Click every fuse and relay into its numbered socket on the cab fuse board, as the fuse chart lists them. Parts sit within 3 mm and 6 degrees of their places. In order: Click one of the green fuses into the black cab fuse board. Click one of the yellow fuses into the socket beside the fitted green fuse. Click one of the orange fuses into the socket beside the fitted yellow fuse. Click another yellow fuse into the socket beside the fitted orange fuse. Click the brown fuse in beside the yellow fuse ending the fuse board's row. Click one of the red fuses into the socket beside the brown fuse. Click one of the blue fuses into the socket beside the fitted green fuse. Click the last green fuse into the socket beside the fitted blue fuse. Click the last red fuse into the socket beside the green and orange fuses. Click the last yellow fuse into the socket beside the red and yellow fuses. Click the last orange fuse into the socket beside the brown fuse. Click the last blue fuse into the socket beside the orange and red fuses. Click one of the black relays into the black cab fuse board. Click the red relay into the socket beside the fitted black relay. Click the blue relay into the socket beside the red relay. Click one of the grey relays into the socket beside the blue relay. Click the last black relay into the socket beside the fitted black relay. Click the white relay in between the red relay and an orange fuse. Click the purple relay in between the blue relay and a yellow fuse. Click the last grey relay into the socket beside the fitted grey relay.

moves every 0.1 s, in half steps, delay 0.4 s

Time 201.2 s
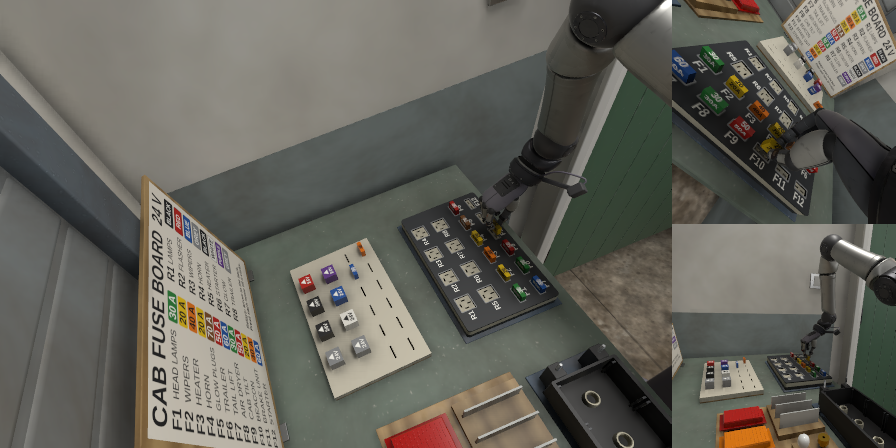C551 R553669376499600500404499470000t513530605i513548605m506538555r492535549e566556361

hold
R500504500t502510496i502492497r500501500
R500508500t503518493i503484494
R501512498t503525488i504477489r500501499
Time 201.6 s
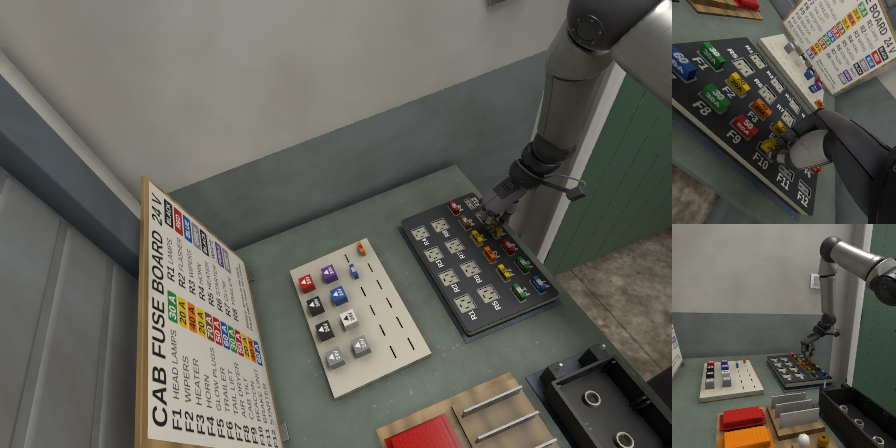C551 R553671376499600500404499471000t513531605i513548605m506538555r492535549e566558363

R501518498i504476488m500500499
R501522498
R501522498r500500499
R503522499m500500499
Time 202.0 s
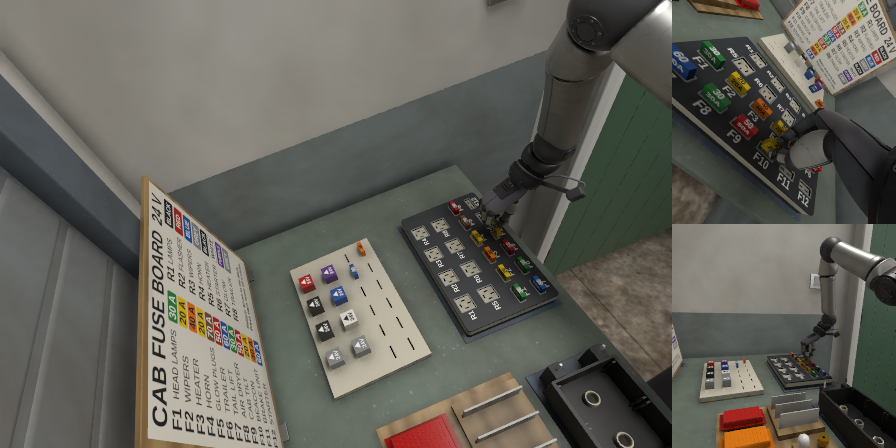C551 R553671376499600500404499471000t513531604i514548605m506538555r492535549e566558363

hold
R500510500
R498496499
R499492497
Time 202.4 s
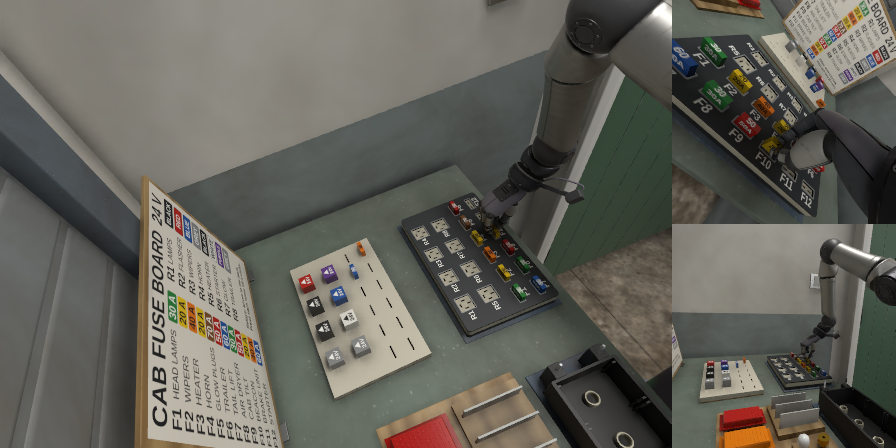C551 R552673376499600500404499471000t512533604i513548605m506538554r492536548e566559364

R501492498
hold
hold
hold
